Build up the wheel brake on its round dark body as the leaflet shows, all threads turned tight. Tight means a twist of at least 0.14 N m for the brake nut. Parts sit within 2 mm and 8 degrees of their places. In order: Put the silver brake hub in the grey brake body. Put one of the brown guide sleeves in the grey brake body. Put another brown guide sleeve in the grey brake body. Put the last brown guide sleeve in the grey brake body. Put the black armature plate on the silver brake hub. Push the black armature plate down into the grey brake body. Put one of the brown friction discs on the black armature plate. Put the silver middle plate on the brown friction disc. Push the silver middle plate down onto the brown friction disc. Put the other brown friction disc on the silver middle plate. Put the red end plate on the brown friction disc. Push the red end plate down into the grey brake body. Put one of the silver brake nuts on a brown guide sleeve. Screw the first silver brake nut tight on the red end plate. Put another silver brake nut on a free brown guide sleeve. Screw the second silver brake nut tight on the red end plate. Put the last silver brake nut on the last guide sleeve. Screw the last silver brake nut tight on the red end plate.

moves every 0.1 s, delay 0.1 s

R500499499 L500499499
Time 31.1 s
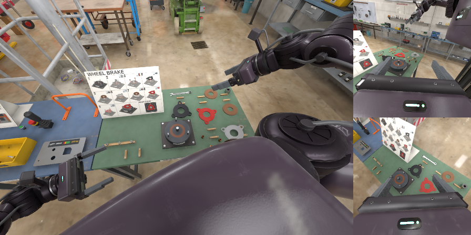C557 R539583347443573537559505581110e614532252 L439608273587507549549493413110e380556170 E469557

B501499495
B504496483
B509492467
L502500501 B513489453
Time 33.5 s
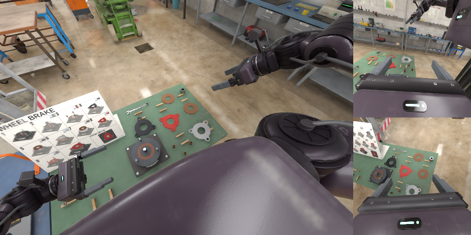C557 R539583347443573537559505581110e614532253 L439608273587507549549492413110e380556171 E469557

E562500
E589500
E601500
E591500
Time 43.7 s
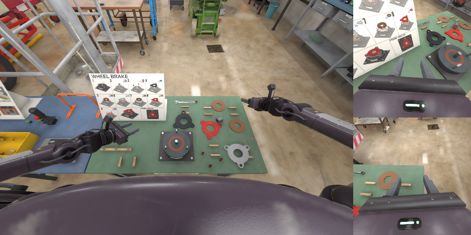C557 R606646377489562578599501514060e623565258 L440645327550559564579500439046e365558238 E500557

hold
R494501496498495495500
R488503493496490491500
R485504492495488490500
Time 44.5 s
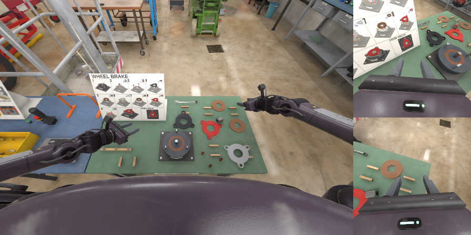C557 R598649374486572568592484536060e622563260 L440645327550559564579500439046e365558238 E500557

R485505491494486489500
R485504491493486489500
R485505491493487488500
R485505491494487488500
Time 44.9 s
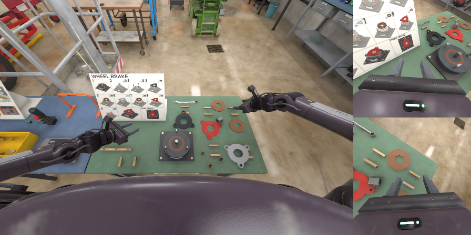C557 R592651370486580558578474556060e621563264 L440645327550559564579500439046e365558238 E500557

R486505491494487489500
R486504491493487489500
R486504491493487488500
R486505491493486488500
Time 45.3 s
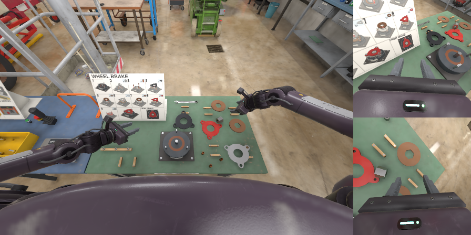C557 R586654366490588547560467573060e619563269 L440645327550559564579500439046e365558238 E500557

R486504491494486489500
R487504491494487489500
R487504491493487488500
R486504491493487488500
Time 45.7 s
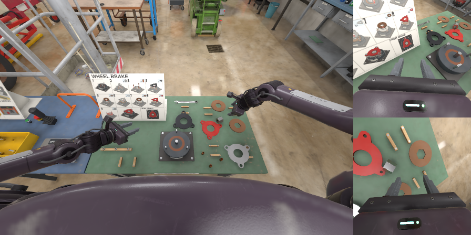C557 R580656363497593537537466587060e615563276 L440645327550559564579500439046e365558238 E500557

R486504492494487489500
R487505491494487489500
R488504492494486488500
R487504492493486488500
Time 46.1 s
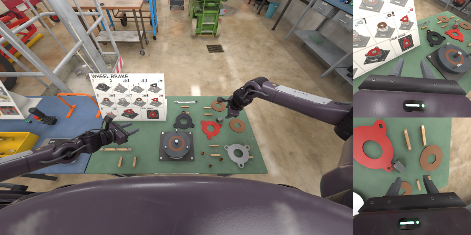C557 R574658359507596529513471595060e609563283 L440645327550559564579500439046e366558237 E500557

R487504491493487489500
R488504492494487489500
R488504492494487488500
R488505492494487488500
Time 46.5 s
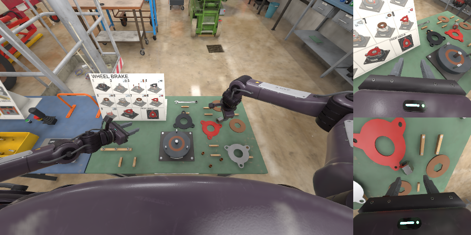C557 R568661356521595521485482597060e599563293 L440645327550559564579500439046e366558237 E500557

R489506493494487489500e474499519
R490506493494488490500e473495519
R492505494495489490500e473497517
R495506495496492493500e479500512
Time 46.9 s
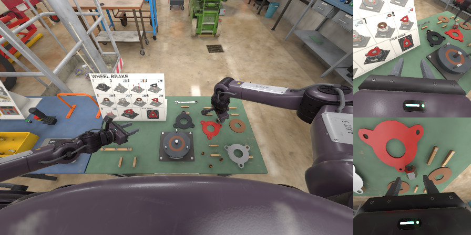C557 R563663353531593518466493594060e591563299 L440645327550559564579500439046e366558237 E500557

R498506498497495496500
R501504498
hold
hold
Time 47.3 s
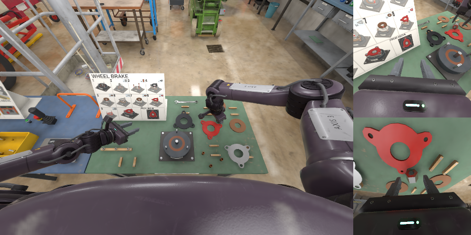C557 R562665352537591517458500591060e586562302 L440645327550559564579500439046e366557237 E500557

hold
hold
hold
R501500499
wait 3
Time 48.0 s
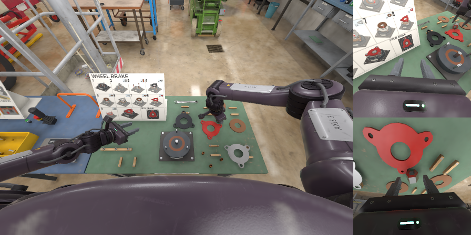C557 R562666352537591517458500591060e586563302 L440645327550559564579500439046e366557237 E500557

R505509501500498500500
R509518502501496500500
R509520502
R508516502500499500500
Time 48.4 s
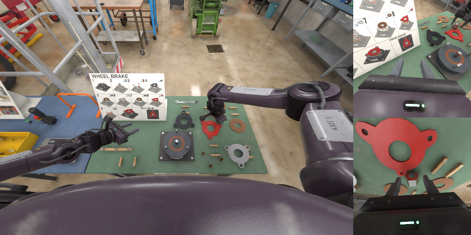C557 R564671353536591519455500589060e586564302 L440645327550559564579500439046e366557237 E500557

R504509501
R502502500
hold
R501499499500500500460
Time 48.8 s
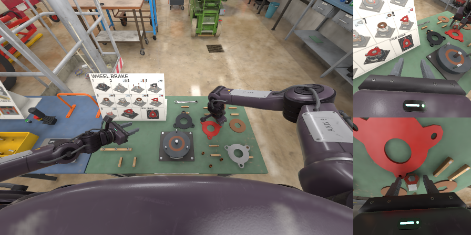C557 R565674354536591518455500589060e585566301 L440645327550559564579500439046e366557237 E500557

R501499499500500500460
R501500499500500500460
hold
R500500498500500500460
R500499498500500500490
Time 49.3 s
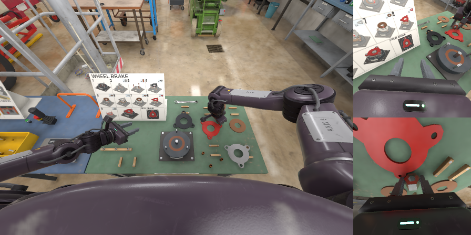C557 R566674354536591518455500589041e585566302 L440645327550559564579500439046e366557237 E500557

R500499499500499500490
R501499499501500500490
R501499499501500500500
hold
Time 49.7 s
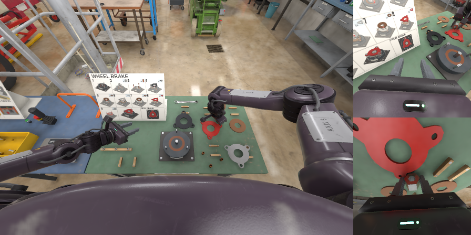C557 R565674354536591519455500589041e585566301 L440645327550559564579500439046e366557237 E500557

hold
hold
hold
R498488497500501502500
R493478494500502505500
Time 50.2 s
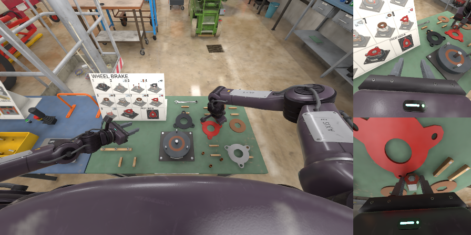C557 R565674354536591519454500589041e585566301 L440645327550559564579500439046e366557237 E500557

R485478490500505510500
R478484485500507514500
R475488483501508516500
R474491483501508517500
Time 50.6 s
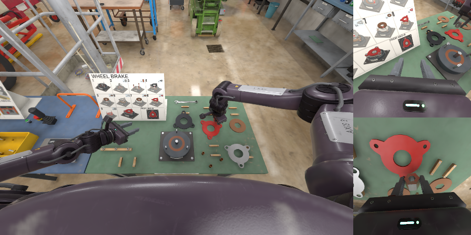C557 R558666349522596517462492592041e592562298 L440645327550559564579500439046e366557237 E500557

R474494483500508518500
R473494483500508518500
R474494484501508517500
R474493484501508517500
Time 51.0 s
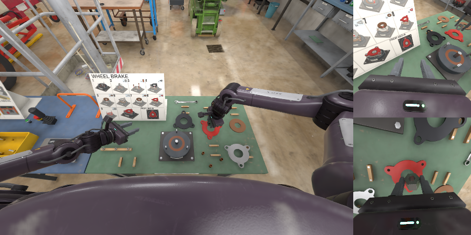C557 R545663342498599516477484596041e601563292 L440645327550559564579500439046e366557237 E500557

R473493483500508518500
R473492484501508518500
R474492484501508517500
R475492484500508517500
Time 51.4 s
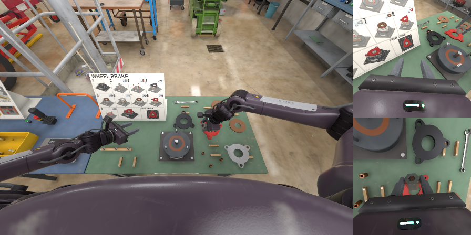C557 R534660335474595519495479598041e608565284 L440645327550559564579500439046e366557237 E500557

R474492484500508518500
R474492484501508518500
R474491484501508517500
R475491484501508517500
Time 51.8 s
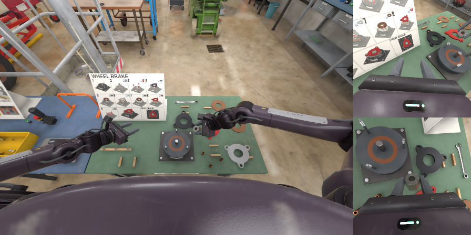C557 R522657329453585524512480597041e613568276 L440645327550559564579500439046e366557238 E500557

R475491485501508517500
R475491485501508518500
R475491484501508518500
R476492484501508517500
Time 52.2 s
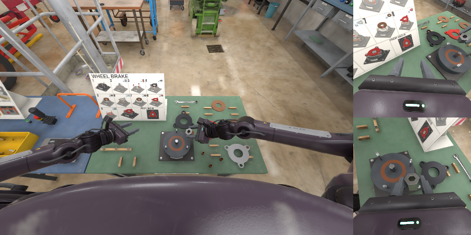C557 R511654323436570531529485594041e616572270 L440645327550559564579500439046e366558238 E500557

R476492484501508517500
R476493485501508517500
R478495486500507516500
R481497488500506514500
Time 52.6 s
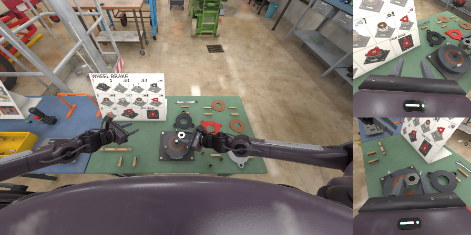C557 R500651316425552540543493590041e616578266 L440645327550559564579500439046e366558238 E500557

R486500491501505511500
R492503493501503507500e493510501
R497503496
hold
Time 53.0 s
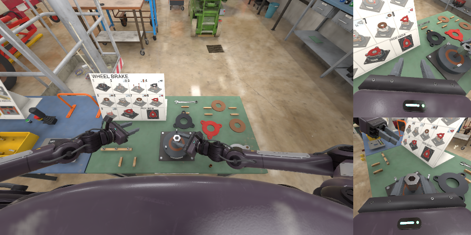C557 R495652313421541545549500587041e613585264 L440645327550559564579500439046e366558238 E500557

hold
hold
R501500498
R501502499
R501506499
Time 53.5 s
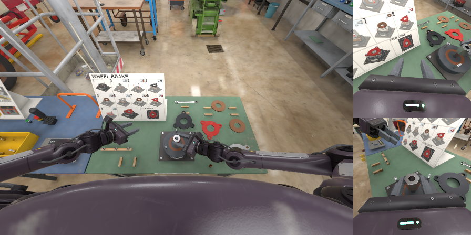C557 R495652313421541545549499587041e613585265 L440645327550559564579500439046e366558238 E500557

R501508499
R500505498
R501502499
hold
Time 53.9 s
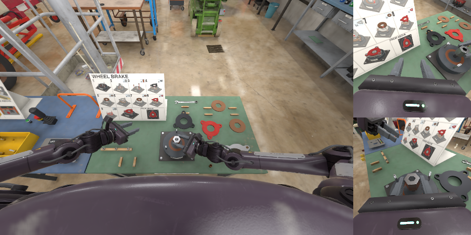C557 R495655313421541545549500587041e612586265 L440645327550559564579500439046e366558238 E500557

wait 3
R501506499
R501513499
R501515499
R501513499
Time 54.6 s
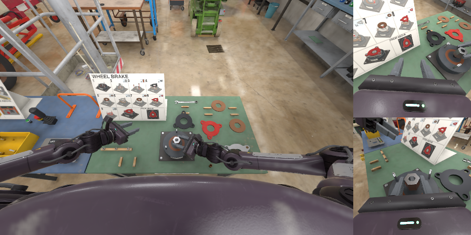C557 R495658313421541545549499587041e611588265 L440645327550559564579500439046e366558238 E500557

R501507499
hold
hold
R501500499499500500519
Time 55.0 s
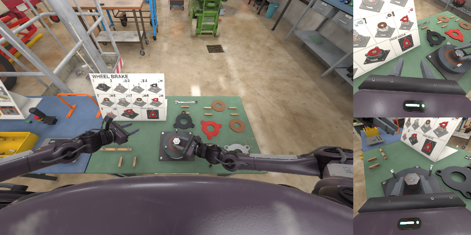C557 R495662313421541545549500587041e610590265 L440645327550559564579500439046e366558238 E500557

hold
hold
hold
hold
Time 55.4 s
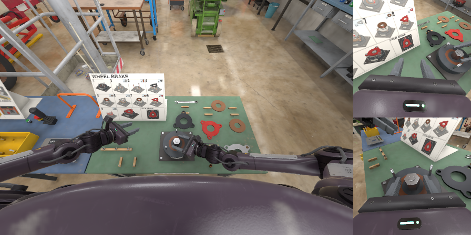C557 R495662313421541544549500587060e610590265 L440645327550559564579500439046e366558238 E500557

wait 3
R506488496500501500500
R513478492500503499494
R523480488498508498500
R532487485495513496488
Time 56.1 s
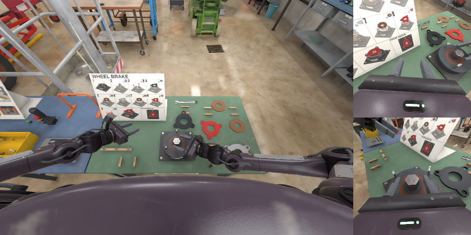C557 R497657312422542546551500586060e613586263 L440645327550559564579500439046e366558238 E500557

R536492485494515495500
R535496485494516495483
R534499485494517495500
R534500486495517495494
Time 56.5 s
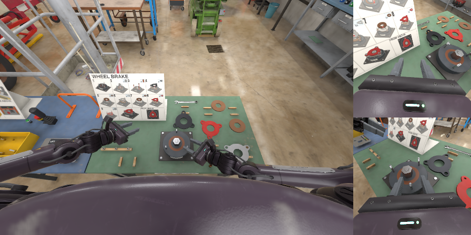C557 R512654306437552557568503573043e620579254 L440645327550559564579500439046e365558238 E500557

R534501486495516494500
R534503485494516494496
R531508487494515495500
R526512490496513496500
